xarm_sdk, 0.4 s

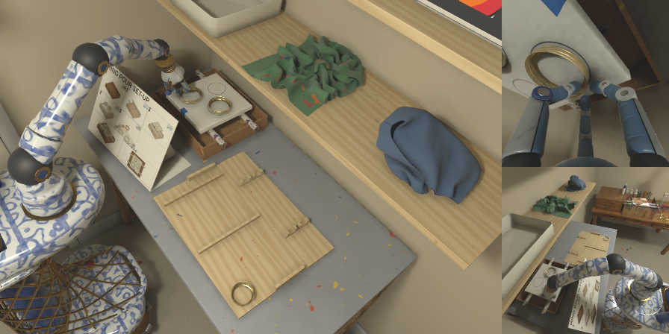R 687 223 118, 36 10 -93, -27 96 0, 17, tips 0 -17 146, 14 8 146, -14 8 146. Base. Camera 52 -883 1185, 44 45 -78, 77 -63 8
arm.set_servo_cartesian([687.0, 222.8, 118.1, -179.7, 22.0, -164.5])
arm.set_gripper_position(102)
arm.move_thumb(0.0, -16.8, 146.2)
arm.move_index(13.7, 8.3, 146.3)
arm.move_middle(-14.4, 8.5, 146.0)
base.move(0.0, 0.0, 0.0)

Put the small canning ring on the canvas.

arm.set_servo_cartesian([687.2, 222.9, 121.5, -179.7, 22.0, -164.5])
arm.set_gripper_position(105)
arm.move_thumb(0.0, -16.7, 146.2)
arm.move_index(14.4, 8.5, 146.3)
arm.move_middle(-14.1, 8.1, 146.1)
